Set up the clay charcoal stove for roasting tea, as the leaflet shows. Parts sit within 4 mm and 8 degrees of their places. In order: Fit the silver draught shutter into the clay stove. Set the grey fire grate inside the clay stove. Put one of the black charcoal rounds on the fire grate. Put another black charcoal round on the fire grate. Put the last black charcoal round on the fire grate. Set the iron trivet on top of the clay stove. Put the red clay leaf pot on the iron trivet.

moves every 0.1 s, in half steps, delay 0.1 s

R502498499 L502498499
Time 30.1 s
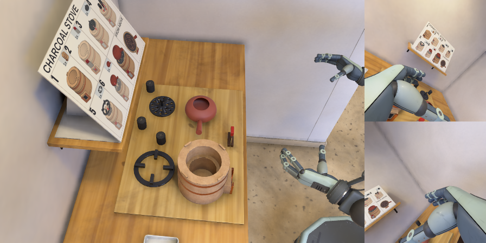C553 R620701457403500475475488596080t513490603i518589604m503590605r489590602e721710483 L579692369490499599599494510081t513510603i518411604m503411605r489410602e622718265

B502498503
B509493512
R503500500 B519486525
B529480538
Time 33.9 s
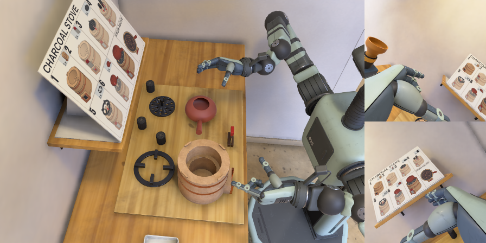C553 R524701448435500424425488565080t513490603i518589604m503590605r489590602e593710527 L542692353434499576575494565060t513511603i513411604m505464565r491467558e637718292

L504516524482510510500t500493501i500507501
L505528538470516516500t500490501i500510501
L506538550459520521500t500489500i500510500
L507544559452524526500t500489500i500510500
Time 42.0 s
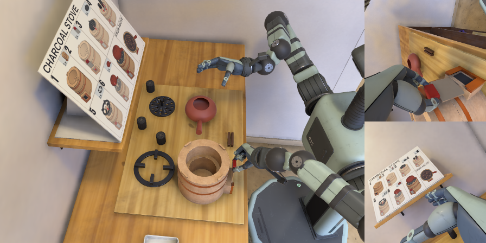C553 R524701449435500424425488565080t513490603i518589604m503590605r489590602e593710528 L544747391437578492490483402016t513480604i513441605m505462553r491464547e612690317

L509498496500496500500
L509500496
L508504497500498503500
L503506498
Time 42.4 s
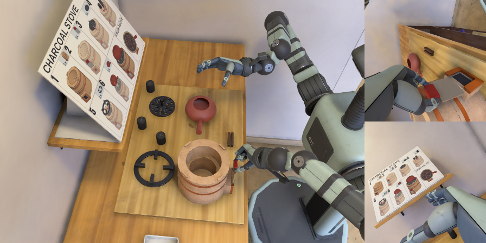C553 R524701449435500424425488565080t513490603i518589604m503590605r489590602e593710527 L545747390437578491492483402016t513480604i513441605m505462553r491464547e612689317

L498506501
L497504502
L497502507
L500500507504500499500
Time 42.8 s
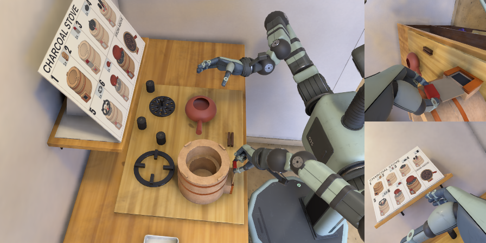C553 R524701449435500424425488565080t513490603i518589604m503590605r489590602e593710527 L545749391437577491493482402016t513480604i513441605m505462553r491464547e612690317

L501500502509500499500e493518483
L503502493514500500500
L502504489519500499500
L504504488516500499500
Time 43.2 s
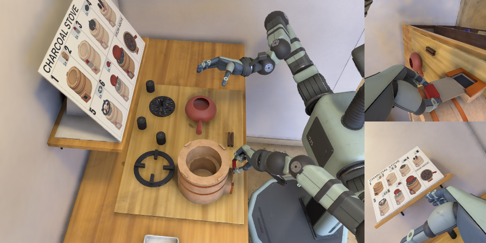C553 R524701449435500424425488565080t513490603i518589604m503590605r489590602e593710528 L545749391437578496493490401016t513480604i513441605m505462553r491464547e611693314

L503506490512500499500
L504508495509500499500
L502510496507500500500
L503510498
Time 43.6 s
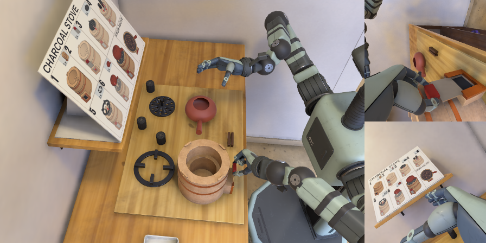C553 R524701449435500424425488565080t513490603i518589604m503590605r489590602e593710528 L545751389438579503493498400016t513480604i513441605m505462553r491464547e612698309

L503510498503500500500
L503510498
L502510499
L502510499
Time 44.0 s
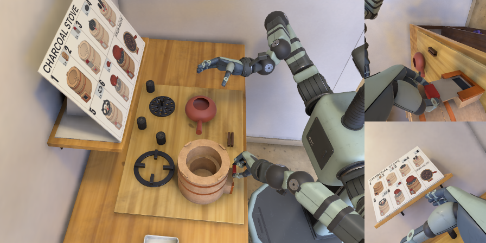C553 R524701449435500424425488565080t513490603i518589604m503590605r489590602e593710528 L545753389438578504493500400016t513480604i513441605m505462553r491464547e612700308

L503510500
L503510500
L503510500
L502510499
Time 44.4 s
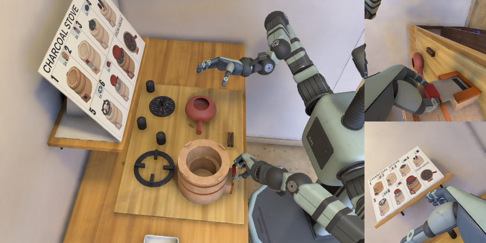C553 R524701449435500424425488565080t513490603i518589604m503590605r489590602e593710528 L545756389438578505493500400016t513480604i513441605m505462553r491464547e611700308

L502510499
L502510499
L503510500
L503510500
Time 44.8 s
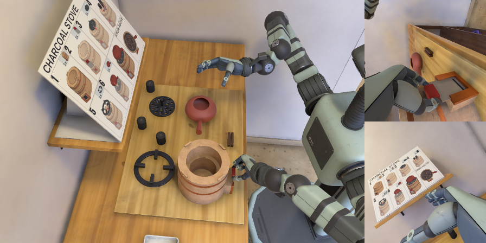C553 R524701449435500424425488565080t513490603i518589604m503590605r489590602e593710527 L545758389438578505493500400016t513480604i513441605m505462553r491464547e610701307

L502510499
L502510499
L503510500
L503506500
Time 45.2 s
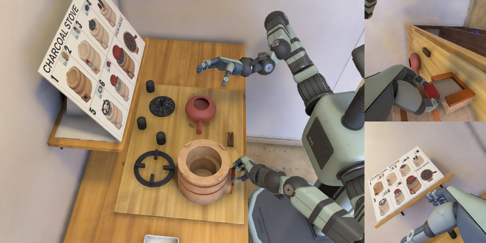C553 R524701449435500424425488565080t513490603i518589604m503590605r489590602e593710527 L545760389438578504493500400016t512480604i513441605m505462553r491464547e609702307

hold
L502500499
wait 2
Lt503481495
Lt502486497i502514497
Lt501495499i501505499
Lt500501500i500499500
hold
Lt500501500
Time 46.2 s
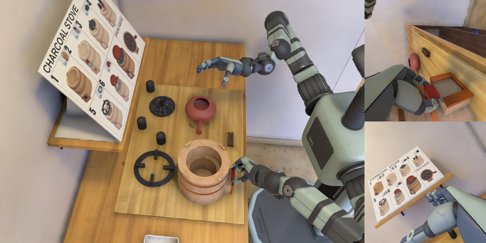C553 R524701449435500424425488565080t513490603i518589604m503590605r489590602e593710528 L545761389438578505493500400018t512482604i513439605m505462553r491464547e609702307

Lt500501500i500499500
Lt500503500i500497500
Lt500504500i500496500
Li500497500m500500501r500501501
Li500499500m500501505r500501504
hold
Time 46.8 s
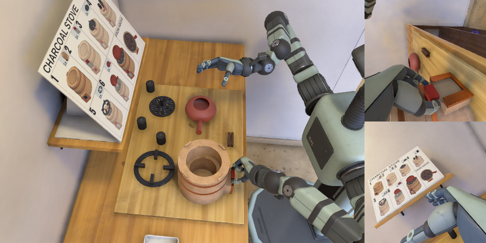C553 R524701449435500424425488565080t513490603i518589604m503590605r489590602e593710527 L545761389438578504493500400024t512485604i513435605m505462553r491464547e609702307

Lm500500505r500501505
Lm500500505r500501505
hold
Lm500501503
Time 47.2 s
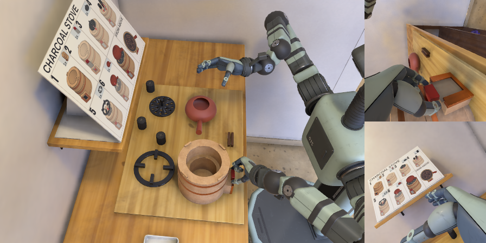C553 R524701449435500424425488565080t513490603i518589604m503590605r489590602e593710528 L545761389438578504493500400024t512486604i513435605m505463559r491466553e609702307

Lm500500502
Rr500499500 Lr500500501
Ri501500500m501500500r500483501 Li500499500
Ri502500500r501456489
Rm502500500r502447464
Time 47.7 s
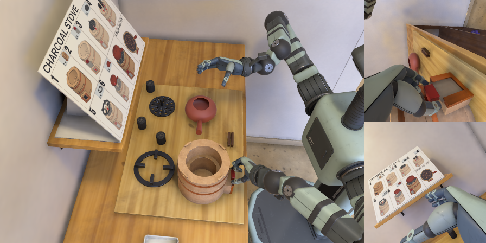C553 R524701449435500424425488565080t513490603i518589604m504590605r489580603e593710528 L545761389438578504493500400024t512486604i513435605m505463562r491466556e609702307

Rr502463455
Rr501486465
hold
Rr500500495
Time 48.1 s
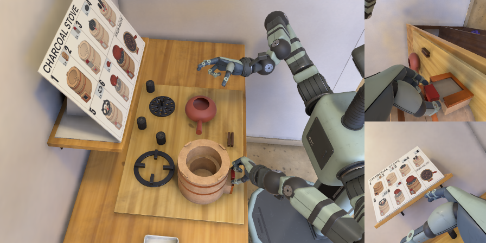C553 R524701449435500424425488565080t513490603i520589604m505590605r491534559e593710528 L545761389438578504493500400025t512486604i513435605m505463562r491466556e609702307

R500502500t500501500i500496501m500498500 L504496499
R493514507503508493500t500505501i500492501m500495500 L514480500
R481530515504516485500t500508501i500490501m500492500 L525460494
R470550523508524473500t500510501i500489500m500490500e487448460 L534444476
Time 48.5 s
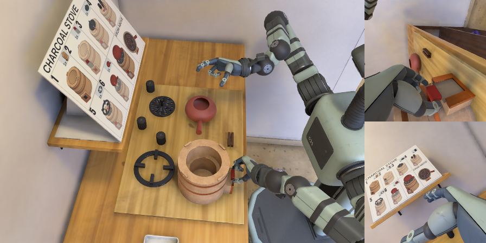C553 R523703450432503426427490567079t513492604i520583605m505586605r491534556e592710527 L546758389438578505493500400025t512486604i513435605m505463562r491466556e610702307

R459570531509532464500t500511500i500489500m500489500e491428445 L539440451
R449578538511540460500t500511500i500489500m500489500e494414429 L533444421
R444584542512542458500t500511500i500489500m500488500e491414414 L525452397
R442586543513542456500t500511500i500489500m500488500e487422402 L519458384
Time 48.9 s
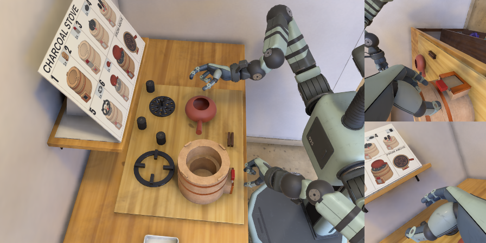C553 R513719457421526445443502582053t513505604i520569606m505573605r491534556e591696517 L553747377438578505493500400025t512486604i513435605m505463562r491466556e624703301

R442588543512544455500t500512500i500495500m500488500e480434387 L519460384e557562463
R442588546511544456500i500495500m500495500e465456383 L519462391499500498500e539562472
R441588544512542458500t500503500m500496500e447484386 L518464400e526546482
R439590545512542458500i500499500m500499500e430510390 L512472423e515526490
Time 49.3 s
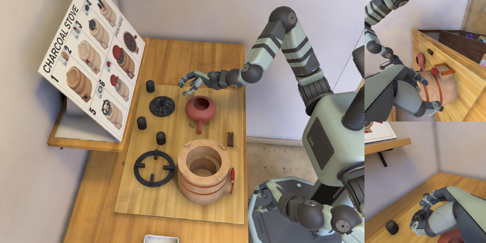C553 R500739467421555473472508596031t513517604i520561606m505562605r491534556e586683495 L557739354438578506492501400025t512486604i513435605m505463562r491466556e637716292

R441590544511542456500t500509498i500494498m500494498r500500499e425532386 L509482450e505514497
R444582542510538459500t500501500i500499500m500499500e426550388 L503490476
R449572536509534464500t500504500i500498500m500498500e429566398
R462552526506526474500t500497501i500503501m500502501e441566426
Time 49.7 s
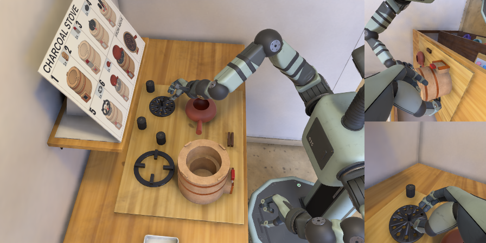C553 R488757476438579498502504600024t513521604i520558605m505558605r491534555e572688472 L558736344438579505492501400025t512486604i513435605m505463562r491466556e639721291

R477536519505518482500
R489516512
L504498502
R502498503
